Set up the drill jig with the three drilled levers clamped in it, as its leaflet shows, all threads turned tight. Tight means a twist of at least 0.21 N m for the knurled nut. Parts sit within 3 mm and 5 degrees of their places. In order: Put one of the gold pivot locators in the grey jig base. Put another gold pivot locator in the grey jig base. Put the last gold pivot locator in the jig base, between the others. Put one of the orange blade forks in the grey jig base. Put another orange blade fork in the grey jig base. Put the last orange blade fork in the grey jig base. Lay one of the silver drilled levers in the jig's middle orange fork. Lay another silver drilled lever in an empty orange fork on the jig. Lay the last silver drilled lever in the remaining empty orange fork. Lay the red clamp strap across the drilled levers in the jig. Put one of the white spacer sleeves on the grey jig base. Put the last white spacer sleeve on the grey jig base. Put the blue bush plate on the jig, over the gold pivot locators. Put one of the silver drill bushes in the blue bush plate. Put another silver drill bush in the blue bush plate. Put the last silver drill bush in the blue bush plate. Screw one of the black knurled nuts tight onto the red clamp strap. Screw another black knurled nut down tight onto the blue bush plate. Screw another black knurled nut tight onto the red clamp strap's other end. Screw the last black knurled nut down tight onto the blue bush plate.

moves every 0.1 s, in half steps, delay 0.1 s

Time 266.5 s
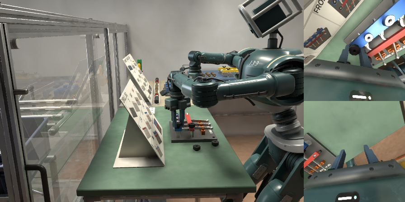C514 R560595651500600500544500590057e626550684 L527608554501600500588500548030e543554480

hold
L500500500500500500510
L500500500500500500509
hold
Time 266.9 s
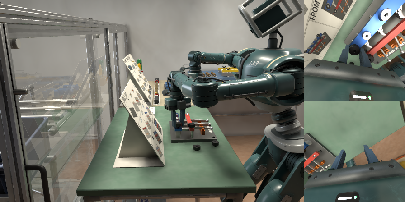C514 R560595651501600500544500590057e626550684 L527608554501600500592500540032e543554480

hold
L500498500500498500500
L500498500500476500500
L500500500500446500500
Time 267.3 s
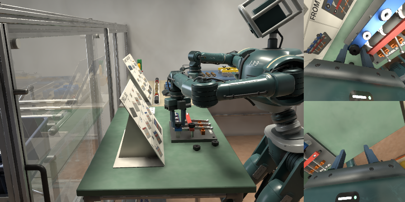C514 R560595651501600500544500590057e626550684 L527607554501600500592500540039e543554480

L500502500500414500500
L500500500500392500500e500502500
L500500500499382501500
L500500500499380501500
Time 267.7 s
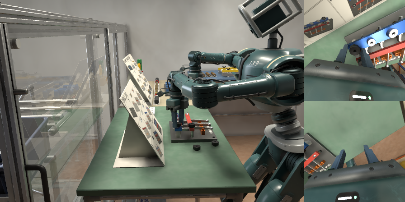C514 R560595651501600500544500590057e626550684 L527607554501600500556499583039e543555479

L500500500500378500500e500502500
L500500500500378500500
L500500500499378501500
L500500500499380501500
